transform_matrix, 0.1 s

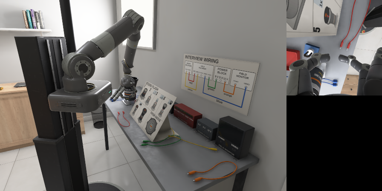R 154 521 123, -2 -4 -100, -78 -63 4, 23, tips 0 -24 158, 30 125 157, 0 22 160, -30 123 158. Base. Camera 463 -691 579, -14 93 -33, 99 15 1
matrix: 0.631 -0.775 -0.018 0.154 -0.775 -0.630 -0.036 0.521 0.017 0.037 -0.999 0.123; gripper: 0.023; thumb: 0.000 -0.024 0.158; index: 0.030 0.125 0.157; middle: 0.000 0.022 0.160; ring: -0.030 0.123 0.158
base: 0.000 0.000 0.000

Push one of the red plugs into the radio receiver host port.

matrix: 0.640 -0.768 -0.028 0.133 -0.768 -0.639 -0.028 0.493 0.003 0.039 -0.999 0.084; middle: 0.000 0.022 0.161; ring: -0.030 0.125 0.157
